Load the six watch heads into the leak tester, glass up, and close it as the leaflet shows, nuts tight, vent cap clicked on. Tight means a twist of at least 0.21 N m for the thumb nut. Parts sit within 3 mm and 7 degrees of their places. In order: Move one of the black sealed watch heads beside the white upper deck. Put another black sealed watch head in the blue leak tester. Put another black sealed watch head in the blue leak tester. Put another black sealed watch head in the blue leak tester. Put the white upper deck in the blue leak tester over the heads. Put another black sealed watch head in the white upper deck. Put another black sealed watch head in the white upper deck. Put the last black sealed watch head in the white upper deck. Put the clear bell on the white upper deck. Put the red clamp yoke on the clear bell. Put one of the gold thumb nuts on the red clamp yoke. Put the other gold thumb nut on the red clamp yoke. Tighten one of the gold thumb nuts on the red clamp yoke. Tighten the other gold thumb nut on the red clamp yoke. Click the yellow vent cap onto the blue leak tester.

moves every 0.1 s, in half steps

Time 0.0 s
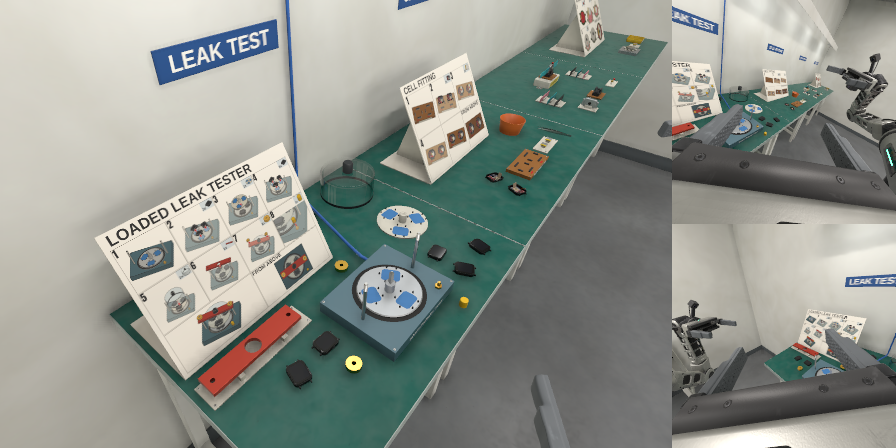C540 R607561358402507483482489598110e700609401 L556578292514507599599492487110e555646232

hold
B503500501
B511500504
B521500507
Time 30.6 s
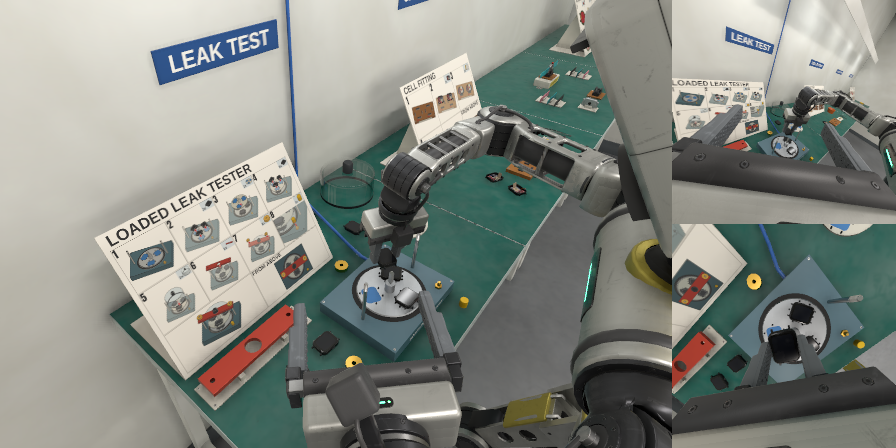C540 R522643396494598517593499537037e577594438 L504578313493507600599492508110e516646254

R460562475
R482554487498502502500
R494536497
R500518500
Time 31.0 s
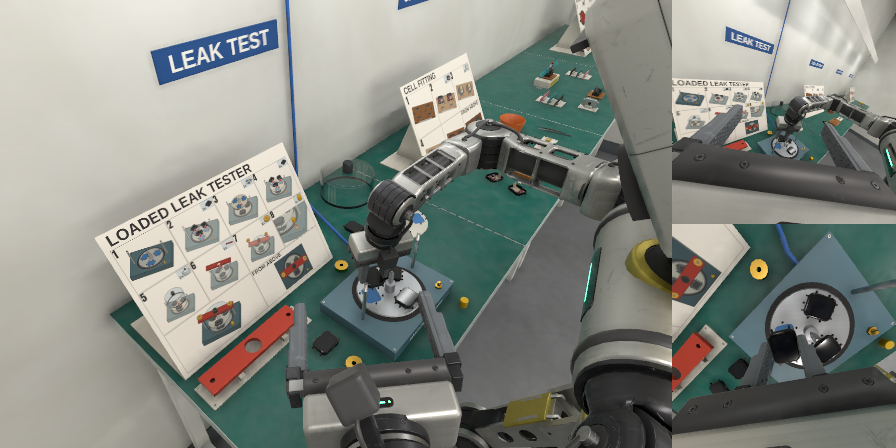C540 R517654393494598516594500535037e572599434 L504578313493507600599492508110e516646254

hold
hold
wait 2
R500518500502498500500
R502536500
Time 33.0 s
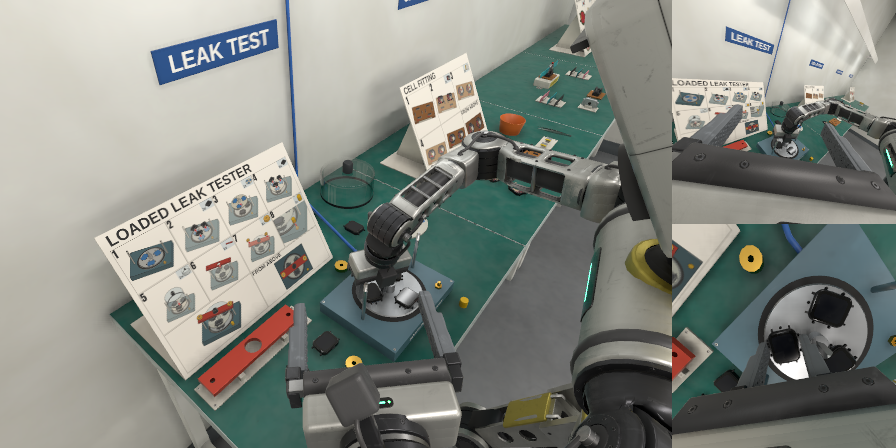C540 R517666393494598517593500536043e573605433 L504578313493507600599492508110e516646254

R499450506 L495546532482508509460
R493438529502498500500 L494568546474512512460
R490442557504498503500 L492586558467516515500
R510468583506496503500 L489596565462518518500
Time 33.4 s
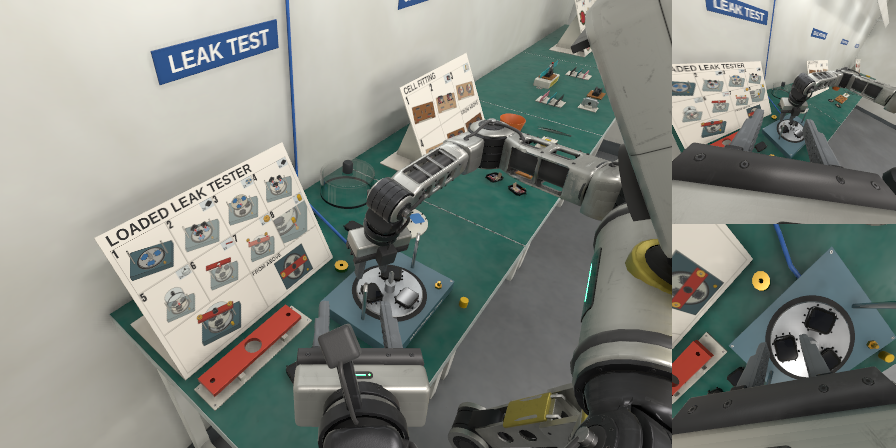C540 R516654399492598518593500537043e575599436 L503593323501525597600501499056e518647254

R532496599510492504500 L489598565462518520500e491492505
R543508605511490504500 L489596563462518518500e484490511
R545508605509492506500 L487596563463520516500e479486517
R545508605509492506500 L488598561463522514500e474486524
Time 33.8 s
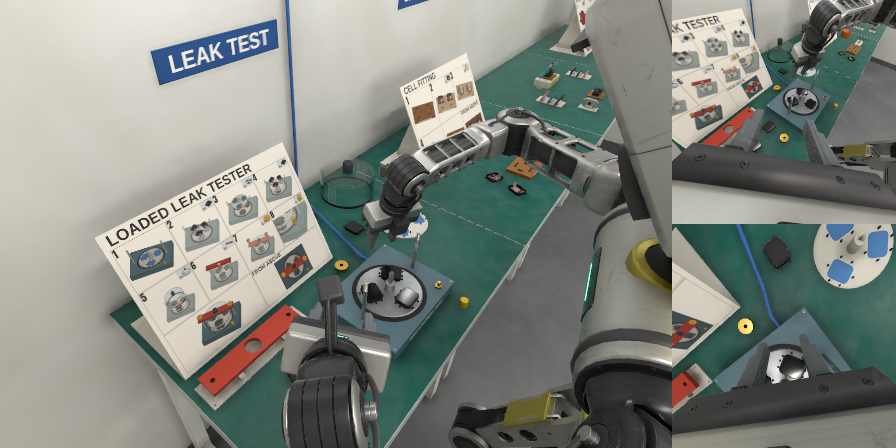C540 R524654422488596524590501543043e593598446 L500614338510552585598512482056e515645256

R545508605510492504500 L488596561465524514500e472488536
R543508605511492504500 L488596561465526512500e470488548
R543506605511492506500 L488594561466528510500e472488558
R543508603509492506500 L488594561468530509500e474490567
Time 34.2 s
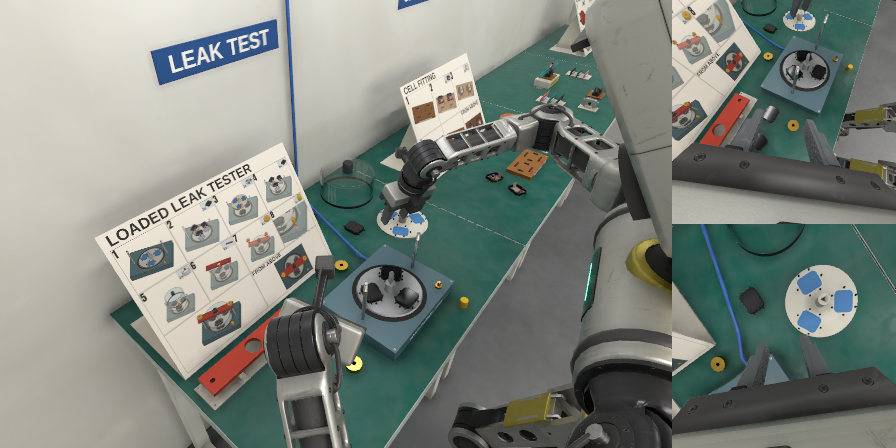C540 R534655446482593531587501549043e612597450 L498636351520574565590512459056e508643266

R544512601510492504500 L488592561468532509500e477488573
R536528583510492504500 L488592559468532507500e480486580
R526542561506494503500 L488590557468530507500
R514542535 L489586543477522506500
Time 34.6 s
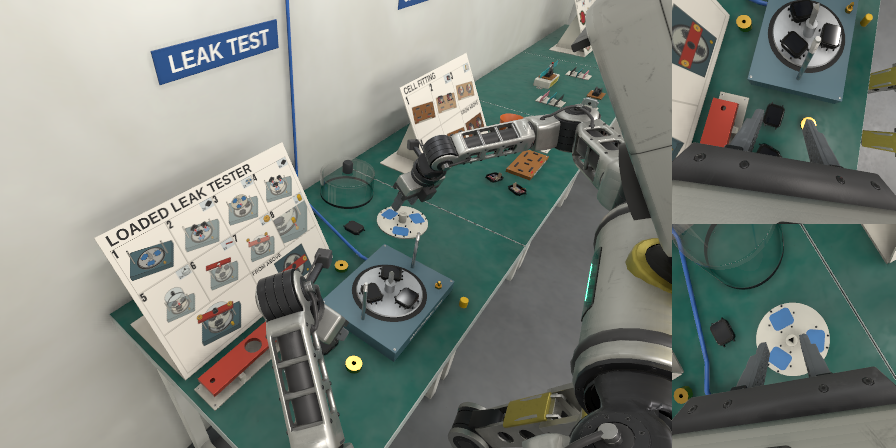C540 R541660463478591535585500553043e625598450 L496654363528586542579505438056e504640283

R504530511502500500500 L491578527485514504500
R500514500 L496558513493506503500
L497536506
L498518500
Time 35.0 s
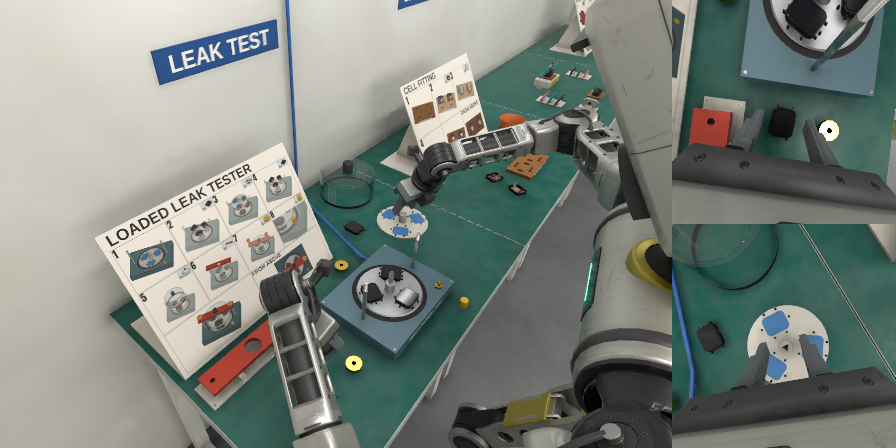C540 R542666466478591536584500554043e625600450 L494670368529591530572500431056e505641288

hold
hold
hold
hold
R500516498
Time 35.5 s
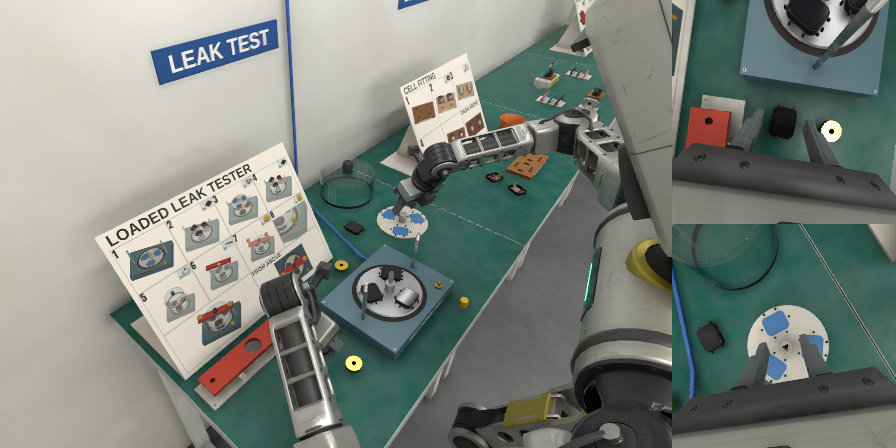C540 R542666466478591536584500554043e625600450 L494670368529591531572500431056e505641287

R500530498
R500530498
R500522498
R500512500
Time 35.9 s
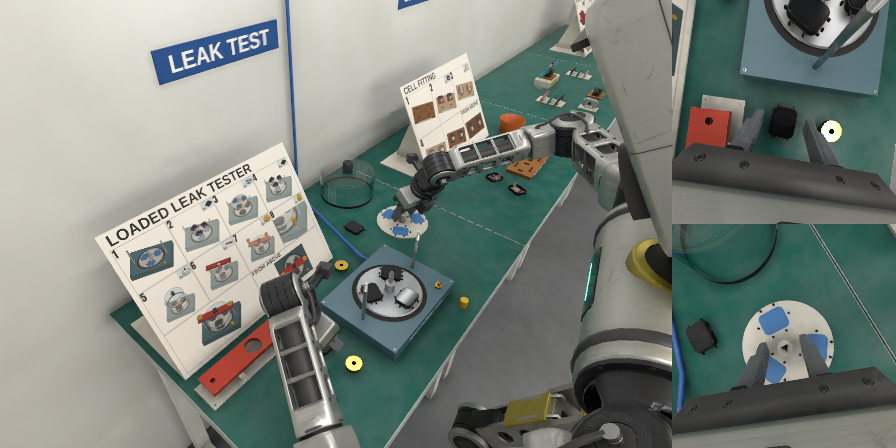C540 R542671465478591536584500554043e624602450 L494670368529591531572500431056e505641287

R500504500500500500460
R500500500500500500460
R500500500500500500471
hold
R500496500
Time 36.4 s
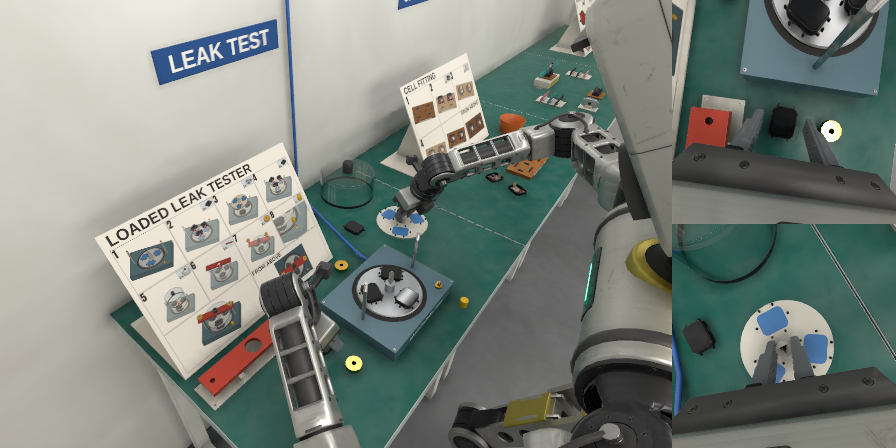C540 R542672465478591536584500554020e624602450 L494670368529591531572500431056e505641287

R500474498
R499448494500498502500
R496424479498492500500e510472502
R490410462498482498500e508470501
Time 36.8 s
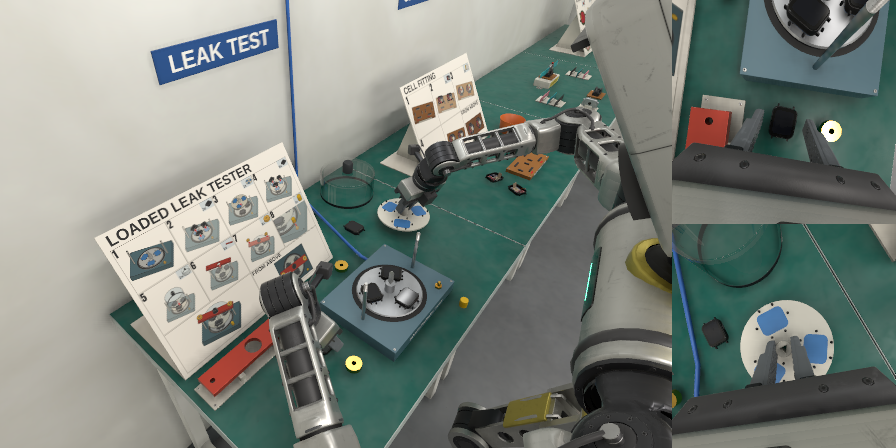C540 R542662463476591535583500556020e626598450 L494670368529591531572500431056e505641287

R484410440498472498500e498472502
R481418424496466497500
R478424417497462495500
R478428413497460495500
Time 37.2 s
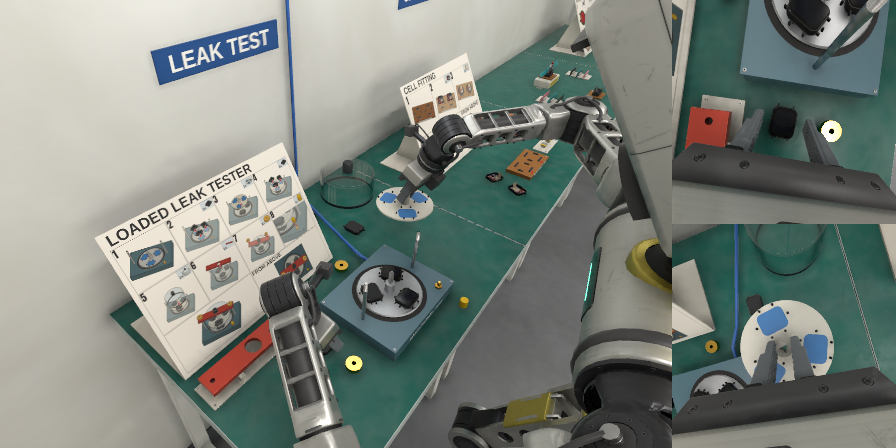C540 R539645450471592528569500572020e624593450 L494670368529591531572500431056e505641287

R477432409498458498500
R476438405498456500500
R475448398498454500500
R476458394500452502500
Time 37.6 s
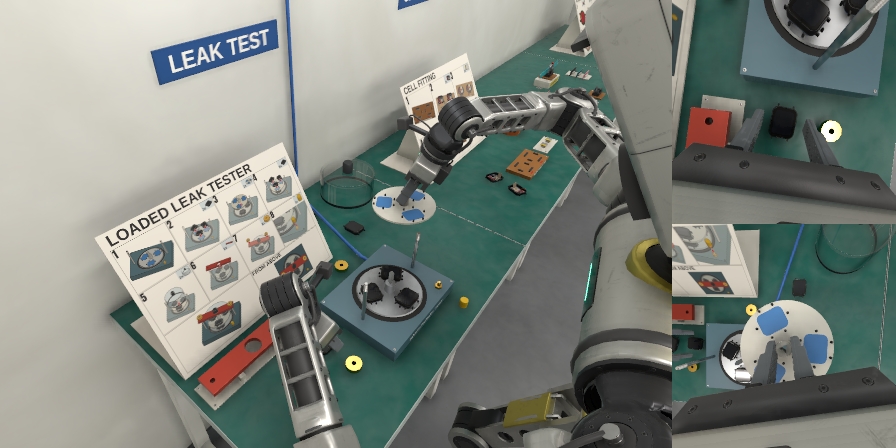C540 R534630429466593516542500591020e616589450 L494670368529591531572500431056e505641287

R474470390499448504500e450478494
R474484390499448506500
R477520401501454506500
R481556420499464504500
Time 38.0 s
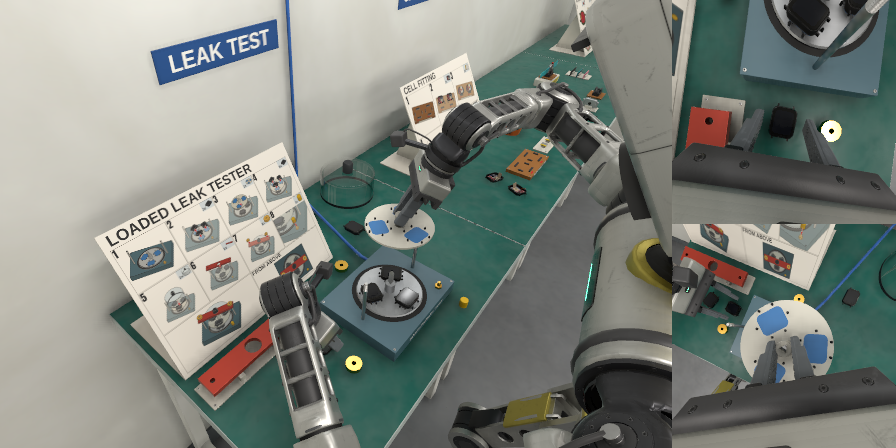C540 R528627403459591501501500600020e605586449 L494670368529591531572500431056e505641287

R488576451499478504500
R496580479500490502500
R499562496
R500538500
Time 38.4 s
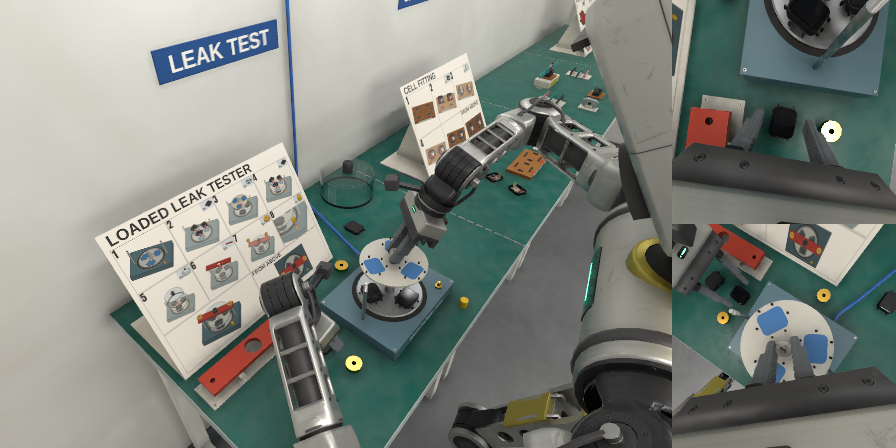C540 R526643396458591496490500599020e601594448 L494670368529591531572500431056e505641287

R502516500
R502504500
hold
hold
hold
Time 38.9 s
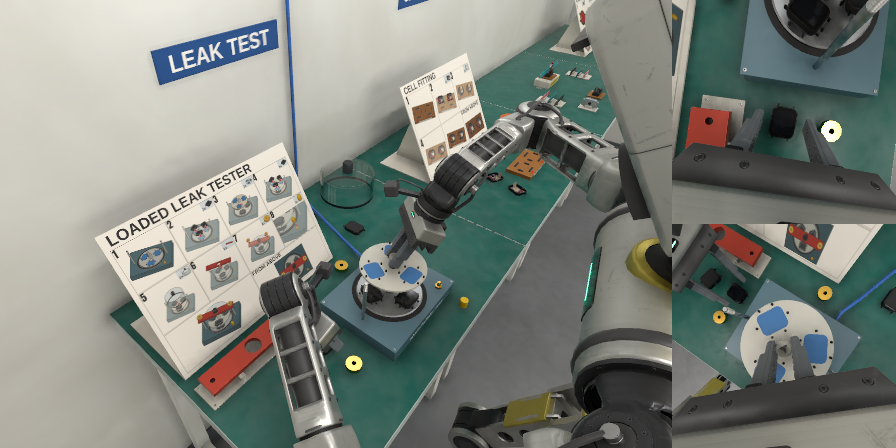C540 R526645396458591496490500600020e601595448 L494670368529591531572500431056e505641287

R500512502 L502514500
R501526504500500502500 L502526500
R501532504 L502520500
R500530500e500506500 L500506500500500500460
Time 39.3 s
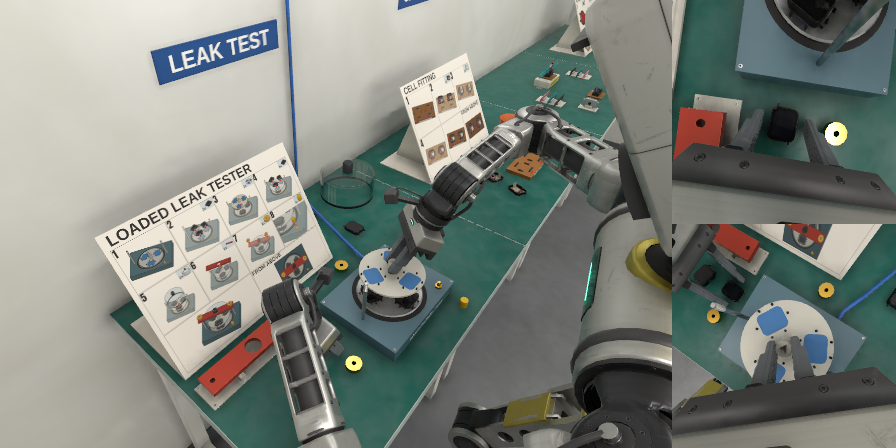C540 R526651396457590496490500600020e602598448 L495674368529591531572500431055e506642287

R500528500 L500502498498500500460
R500526500 L500500500500500500460
R500524502 L500500500500500500500
R500520500 L500496500
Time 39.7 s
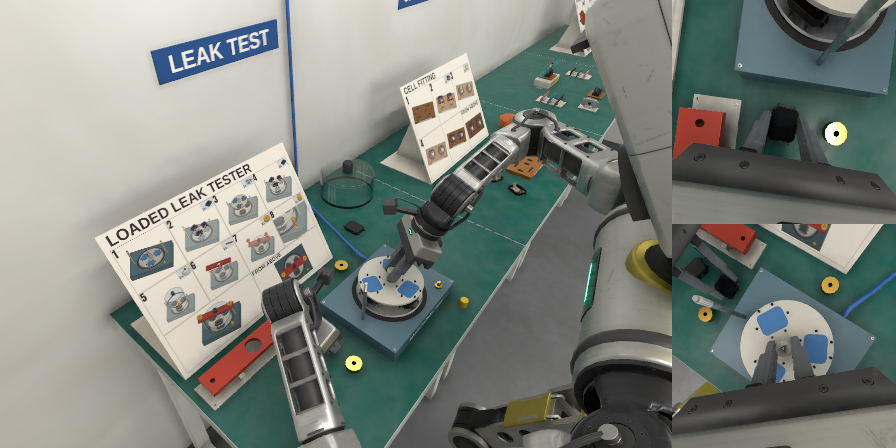C540 R526656396457590496490500599020e602600448 L495674368529591530572500431037e506642287

R500512500 L500478500
R500504500500500500514 L500460500
L500460500e495490507
L500470500e499494508
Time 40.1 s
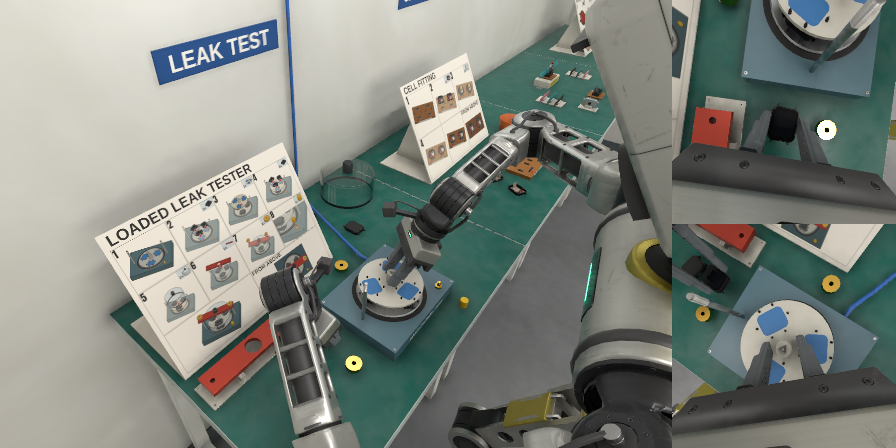C540 R526657396457590496490500599034e602600448 L495667368529591530572500431037e505640288

L500482500
hold
hold
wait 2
R499474504 L524494490
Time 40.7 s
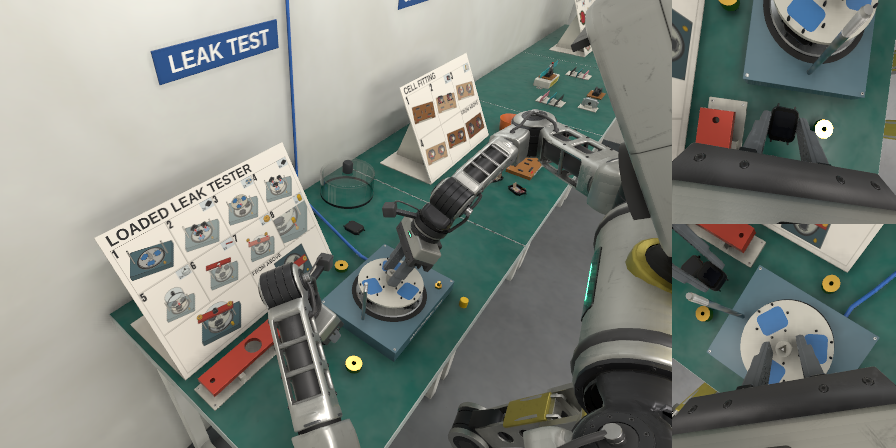C540 R526657396457590496490500599034e602600448 L495665368529591530572500431037e504640288

R496452511500504498500 L548484480500498500500e501506468
R489446539500516498500 L573476468e498502455
R480456572500528498509 L592472461500498498500e493494448
R474482595499536496500 L605468467500496498500e498496465
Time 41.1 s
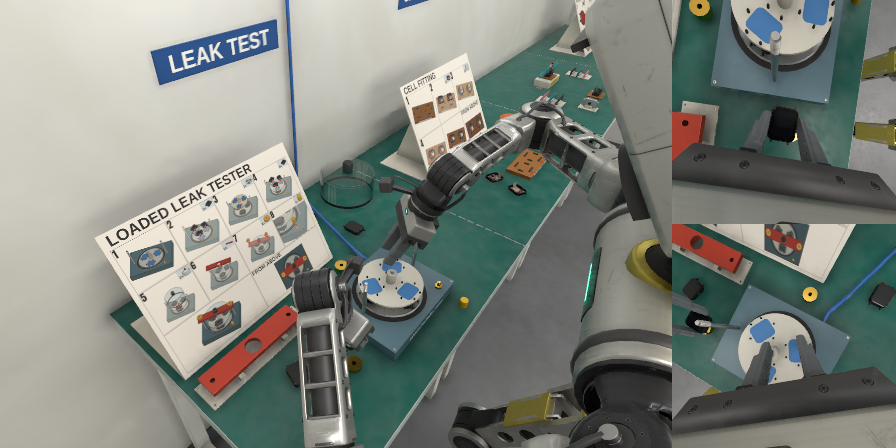C540 R524647405458591501502500600043e604595449 L510660361528591531574501432037e504640279

R470506604497540495511 L604462483498496498500e499496496
R471520609499542496500 L592460522498496498500e489486541
R471524609499542496500 L577458562e482472580
R469524608499542496500 L553460590500498500500e490468604
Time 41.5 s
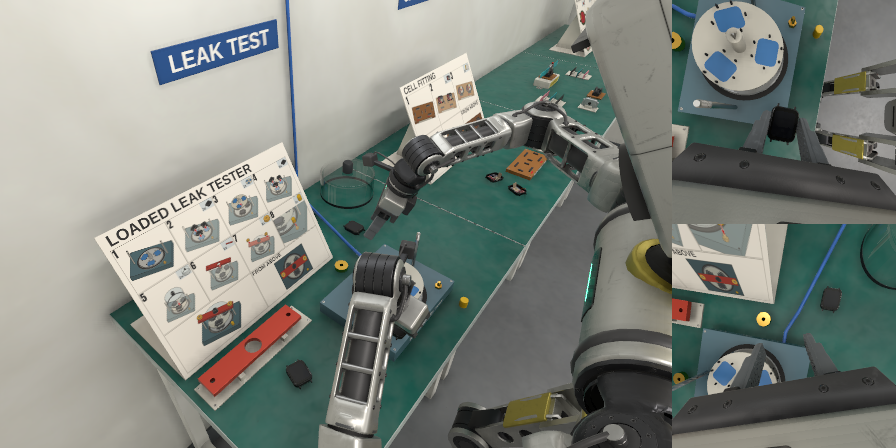C540 R517650429464592511533501594054e604596449 L530652366528591532576500434037e502637287

R471524609499542496500 L531464603500496500500e503470610
R472534603499540496500 L521470601e513474600
R474546593501536496500 L517480590502496500500
R481562566500526498500 L508500558
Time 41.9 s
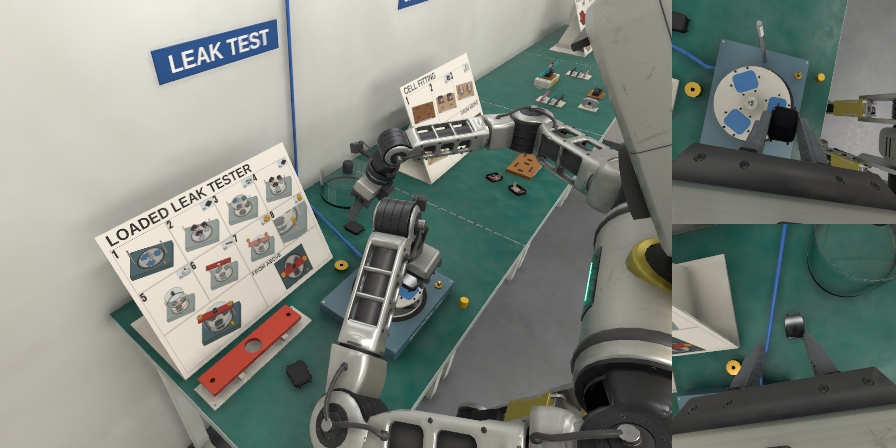C540 R511657452472594520560501580054e598598447 L536645387527591532577499436037e504630309

R489570539500516500500 L502514525
R495558517 L499514508
R497538504502502500500
R500520500
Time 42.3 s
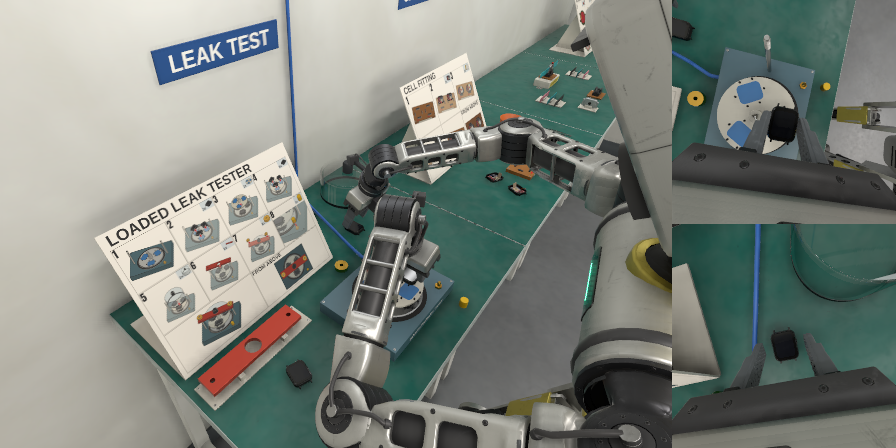C540 R510669457474594522565501576054e595604446 L536648390527591533578500437037e505631311

hold
hold
hold
hold
R498514498500498500500 L502518500
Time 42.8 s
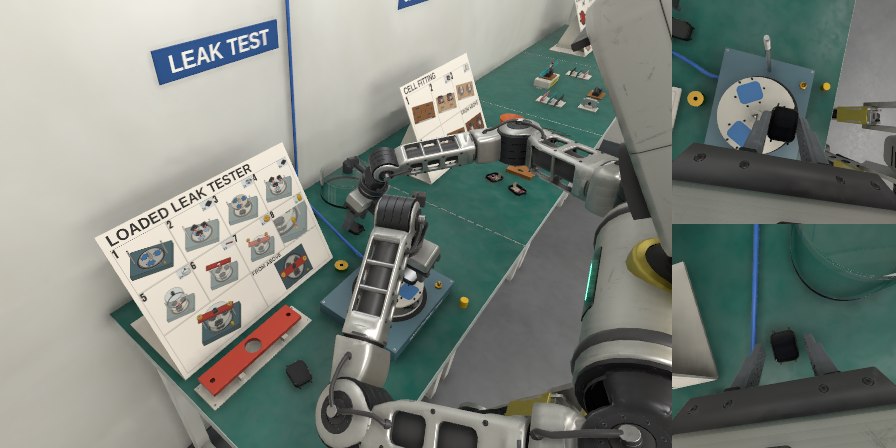C540 R510670457474594522566500575054e595604446 L536648390527591533578500437037e505631311

R499528496 L502534500
R501522496 L500540500
R500506500500500500460 L500538500
R500500500500500500460 L500530500
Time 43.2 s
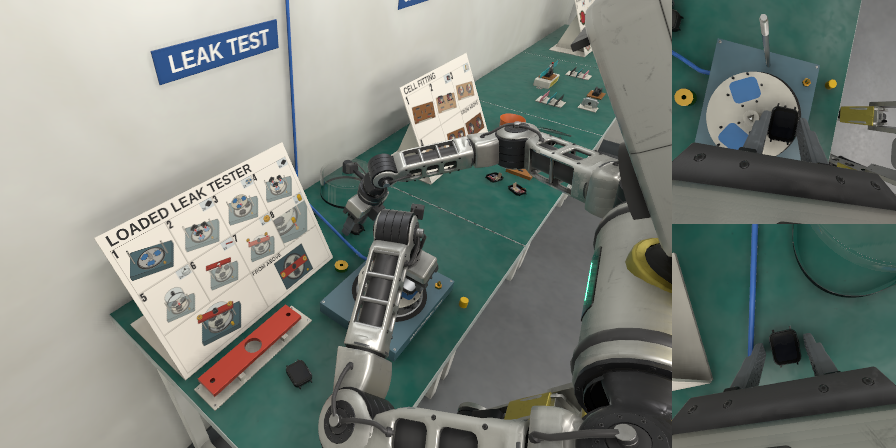C540 R509674456474594522565500576052e594606445 L537656391527591533577500437037e506634308

R500500500500500500460 L500520500
R500500500500500500490
R500496500500500500490 L500502500500500500510
R500478500500500500490 L500500500500500500506
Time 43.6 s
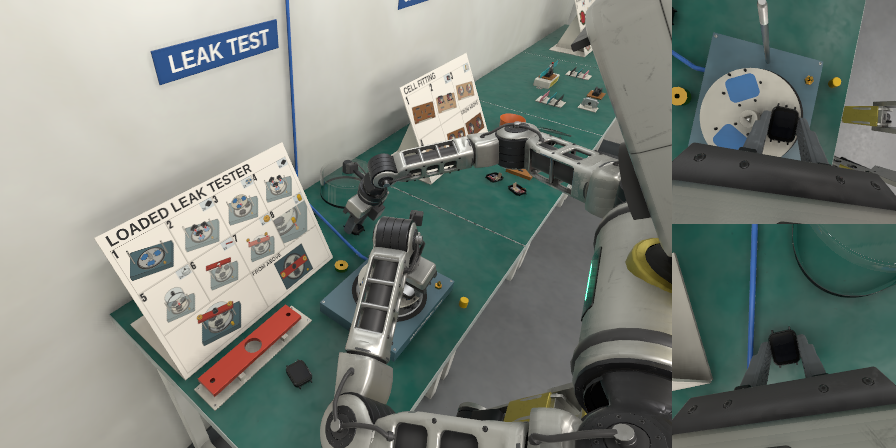C540 R509674456474594522565500576037e594606445 L537658391527591533578500437039e507635307

R500460500
R500460500
R500470500
R500482500
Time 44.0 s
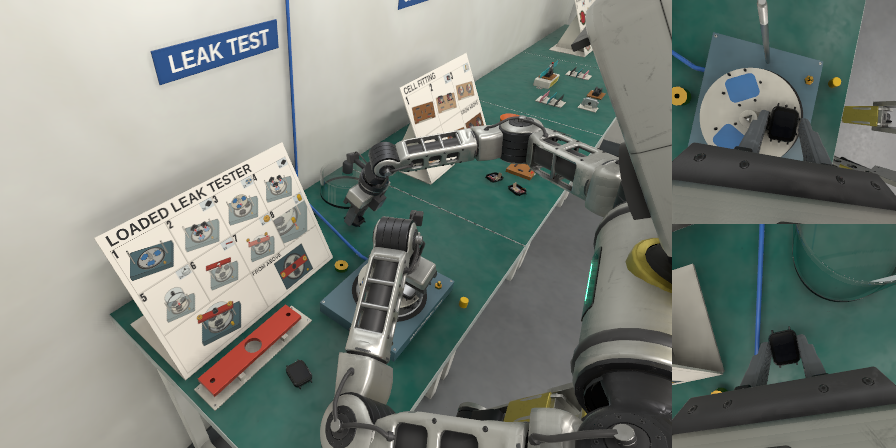C540 R509666456474594522565500576037e595603446 L537658390527591533578500437043e507635307

hold
hold
hold
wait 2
R508490477500492500500 L498474500
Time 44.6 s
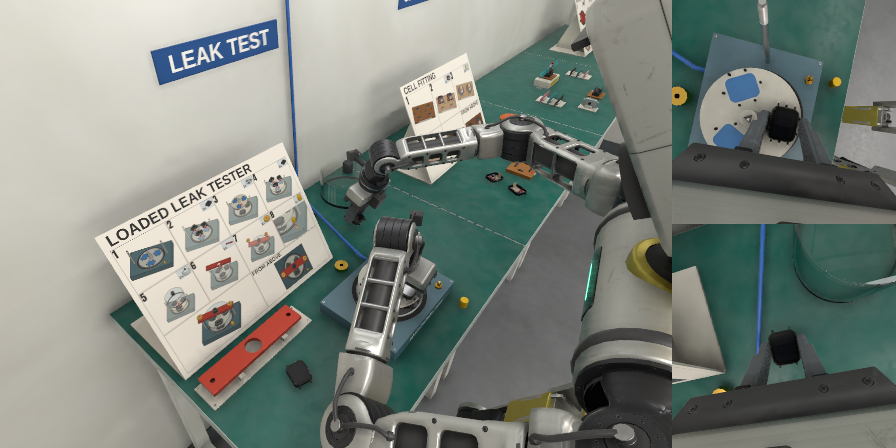C540 R510665456474594522564500577037e595602446 L537658390527591532578500437043e507635307

R516480452500484500500 L493444495500496500500
R526468429500478500500 L475422481498484500500e483474503
R534460410500472498500 L453416468494470501512e469460491
R537456401500468498500e525476508 L431426452491456503500e451438465
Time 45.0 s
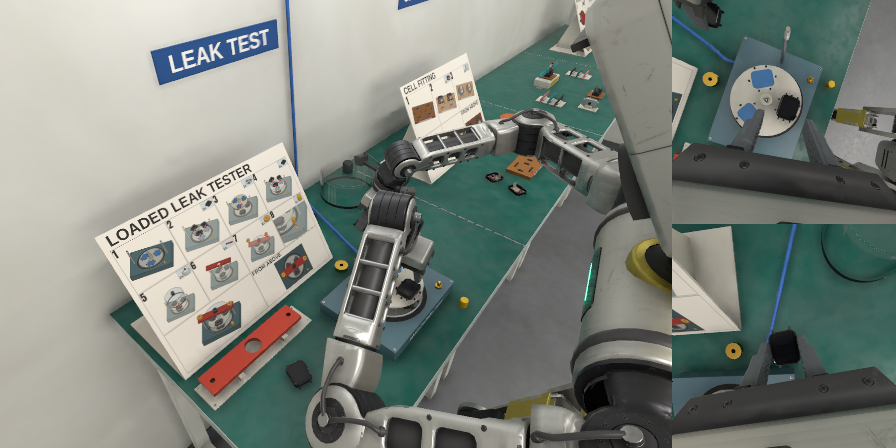C540 R515659441471594518551500586037e601600448 L531643387522591534585499447055e502629307

R538456399500468500500e519476505 L417440441489446502500e443426442
R538456397500468500500 L408460435490440500500e453438429
R538458399498468498500 L404480433490438500500e465454419
R536462407498470498500 L404510433494438501500e478472413
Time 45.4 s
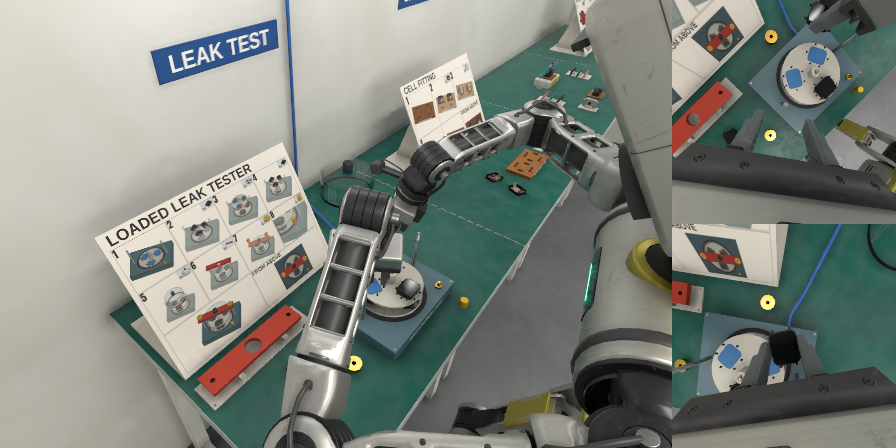C540 R524648417467594510526499596037e604595449 L508634371504594533600497495055e492615292

R532472418498474498500 L408536435496440501500
R519494448500484500500 L415558439498444502500
R508514477500492500500 L420572444501448504500
R501514492 L427584451501454504500
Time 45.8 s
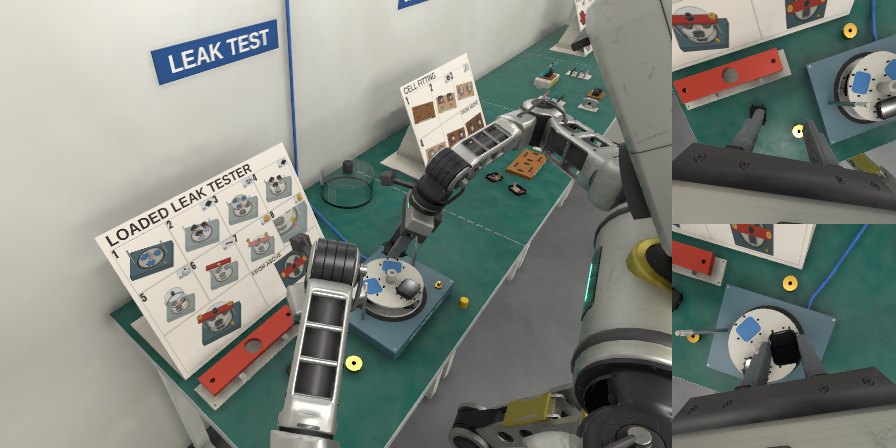C540 R528648407466594506516499599037e603594449 L490647357488594531593499537055e492618274

L438590457502460502500
L457592468502470502500
L475588479500482502500
L488566490
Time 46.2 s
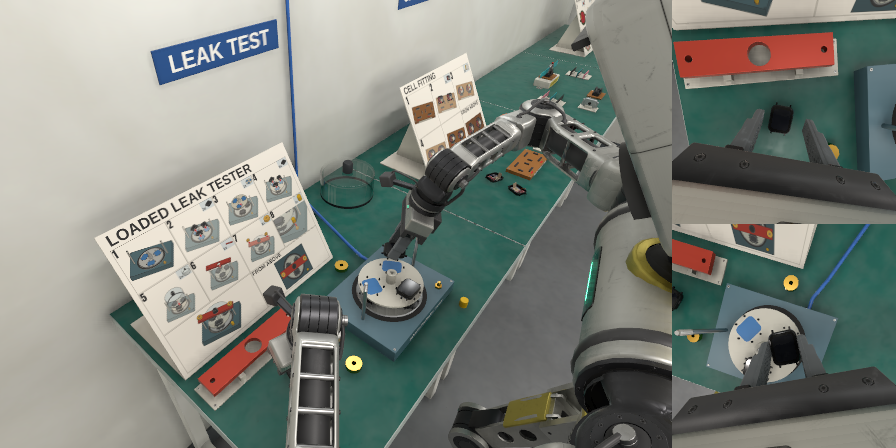C540 R528648407466594506516499599037e603594449 L481667351482594529584500554055e497625265

L496542497
L500518500
hold
L500500500
hold
L500500500
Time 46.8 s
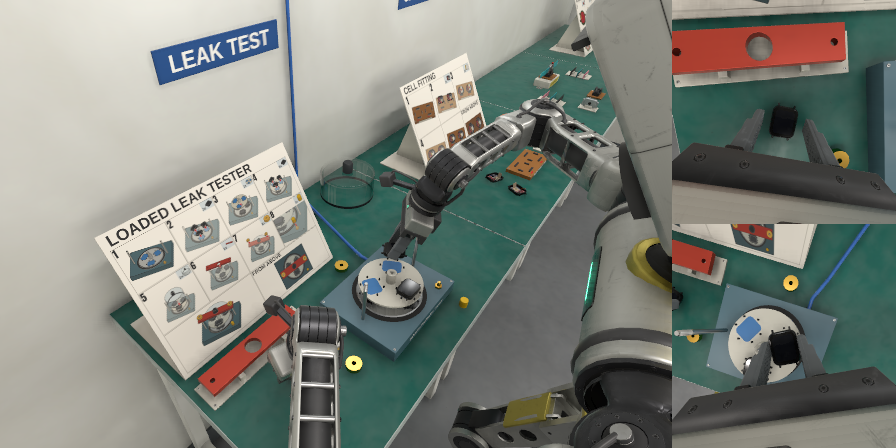C540 R528648407466594506516499599037e603594449 L481671351482594529584500554055e498627264

hold
hold
R500518500 L502514500500498500500
R500536502 L504526501
R500542502 L502520500
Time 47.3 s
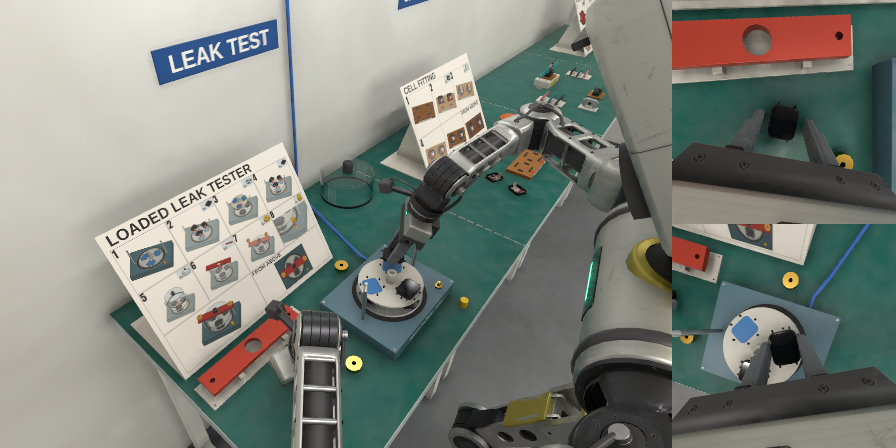C540 R528653407466594506516500599037e603596449 L482674351481594529584500555055e498628264

R500540500 L500506500500500500460
R500530500 L500500500500500500460
R500520500 L500500500500500500460
hold
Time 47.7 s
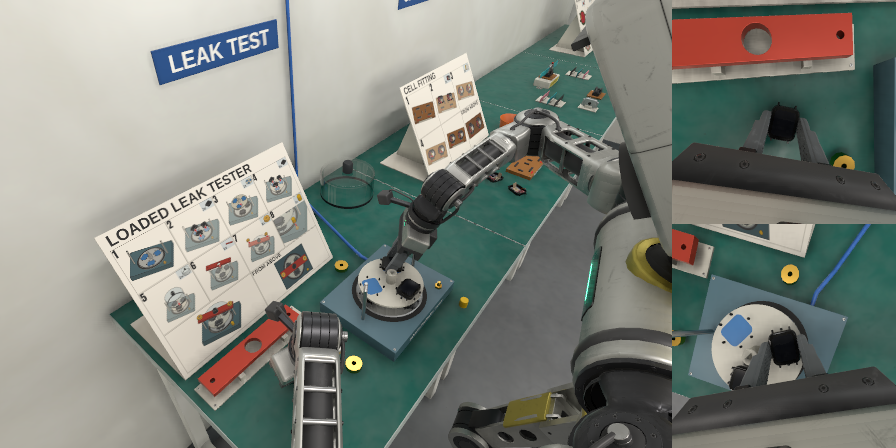C540 R528659407466594506516499599037e603600448 L481674351481594529584500555037e499628264

R500502500500502500510 L500496500
R500500500500502500506 L500478500
L500460500
L500460500
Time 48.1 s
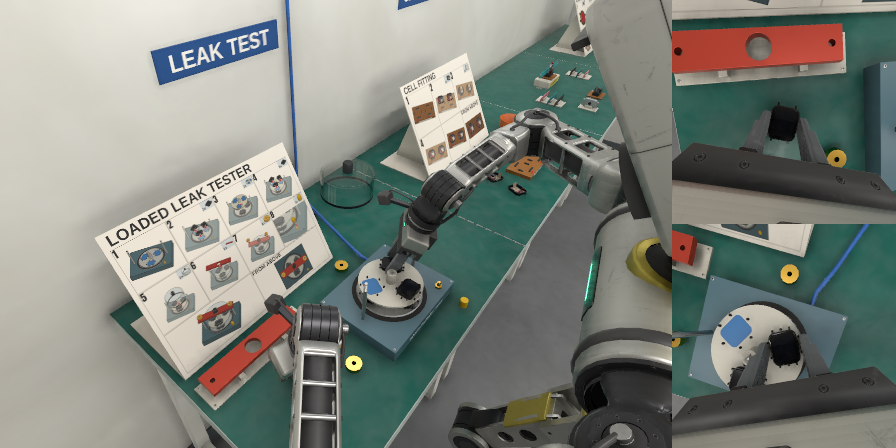C540 R528659407466594506517499599043e603600448 L482669351481594529584500555037e498627264

L500468500
L500482500
hold
hold
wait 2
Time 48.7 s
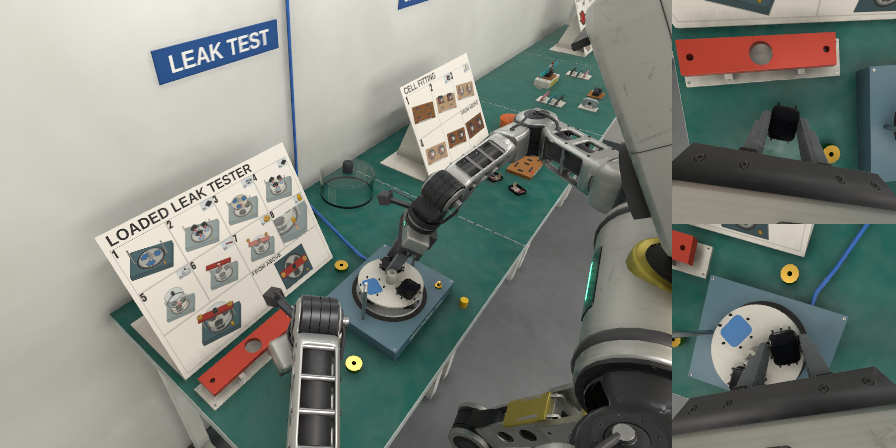C540 R528659407466594506517499599043e603600448 L481665351481594529584500555037e497625264

R499478506 L498494522500502500500
R497456518500504502500 L494488548500504500500
R487456551501512504500 L489480573500506500500
R478466583503520507503 L488474591500506500500
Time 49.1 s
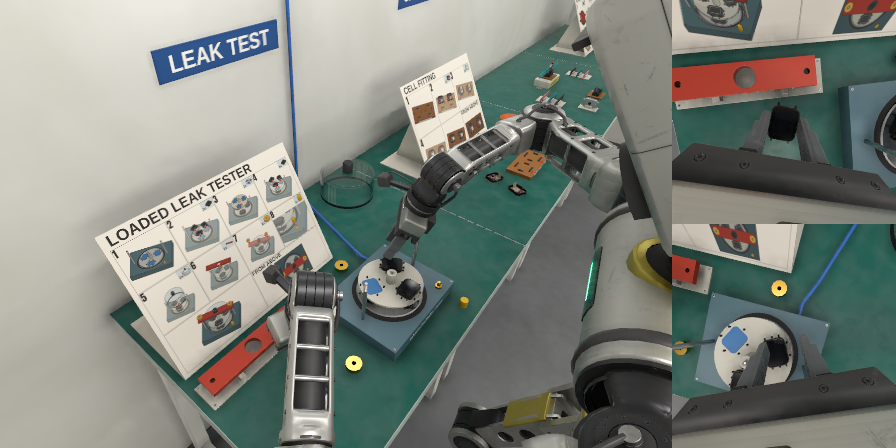C540 R526651415465593509523499597043e605597449 L480662364483594529586500552037e495625274

R474476603505524507500 L491470600500508500500
R473482609505526507504e516488503 L499468601502508500500
R471484609505526507500 L520466595502510502500
R473484609507528509500 L544464585500510502500
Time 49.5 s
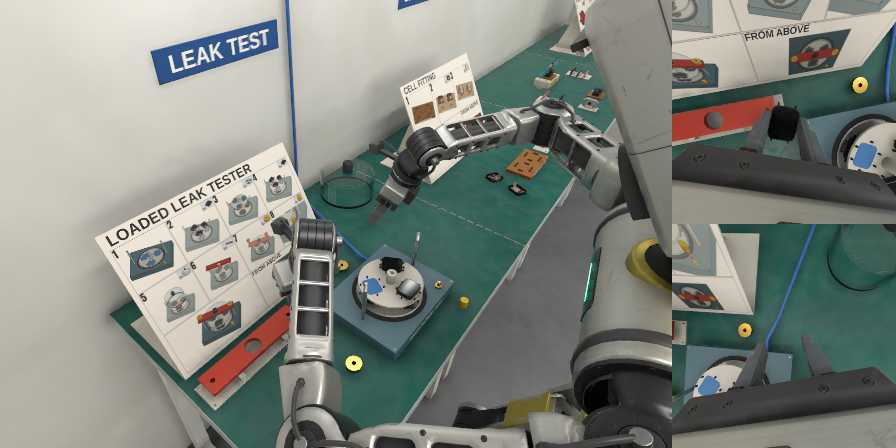C540 R520647439463591519542498591048e609595450 L482655385485594530589500546037e495621296

R473484609507528509500 L571462561500510500500
R473484609505526507504 L591464536502510500500
R473484607505526507500 L601468517502510500500
R473484607507526509500 L602472507500508500500
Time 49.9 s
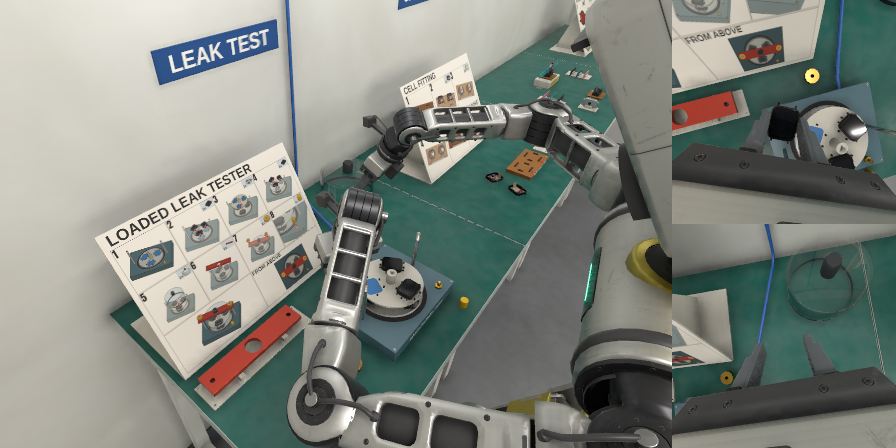C540 R514643463463588530560498580052e607595450 L503647392486594532592500539037e497619307

R473484607507526509500 L594480506500508500500
R473484609507528507500 L579488503500506498500
R473484607507526507500 L547504500498504498500
R474488603505526509500 L520516501
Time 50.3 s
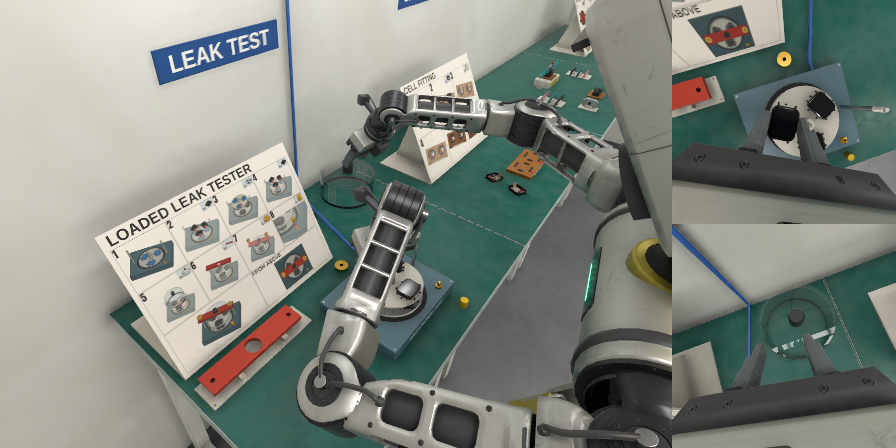C540 R508640487465584541575499566052e599595448 L517646393488594532594500535037e500619312

R477508587505522507500 L506514501
R483530564505516505500
R490536535
R496530511502502502500
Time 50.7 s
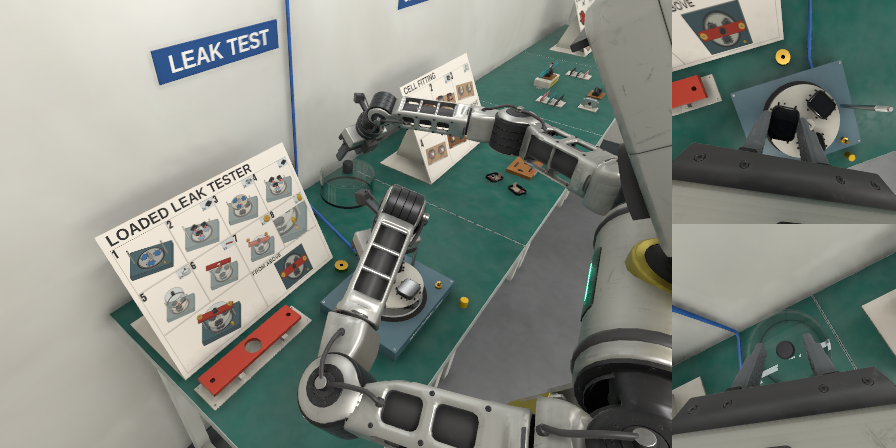C540 R505645499467582546581500559052e590597444 L517648393488594532594500535037e500620312

R498516500
hold
hold
hold
R500502500
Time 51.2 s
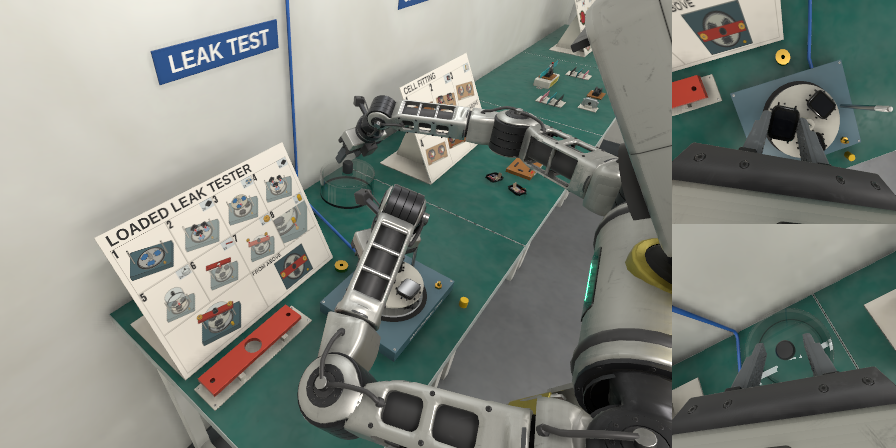C540 R505646499466582547581500558052e590598444 L517648393488594532594500535037e500620312

hold
hold
hold
R498518498 L500518502
R498538498 L500536502502500502500
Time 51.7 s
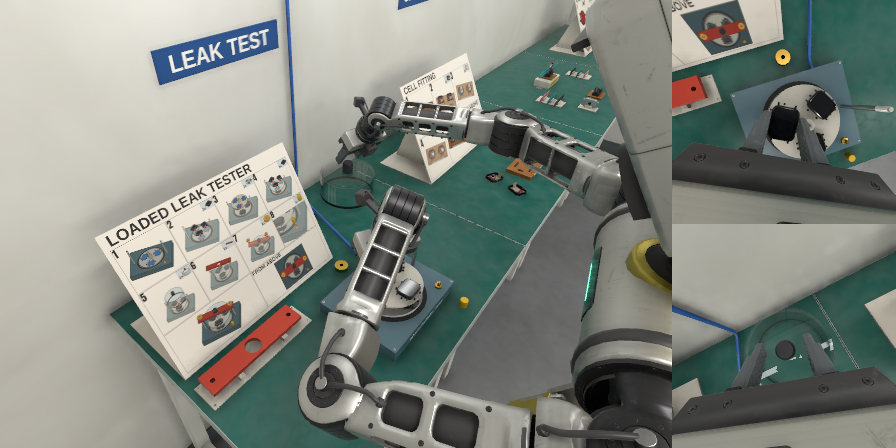C540 R505648499466582547581500559052e589599444 L517649393488594532594500535037e500620311

R498540500 L500542502
R498528500500502500500 L500540502
R498516500 L498530500
L500520498
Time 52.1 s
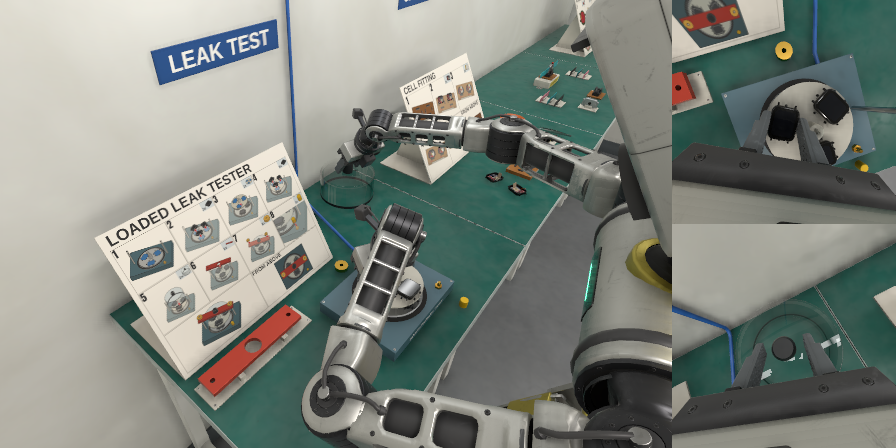C540 R505655499467582547582500558052e588602443 L517657394487594533594500535037e501624310

L500510500
hold
hold
R500500500500500500460
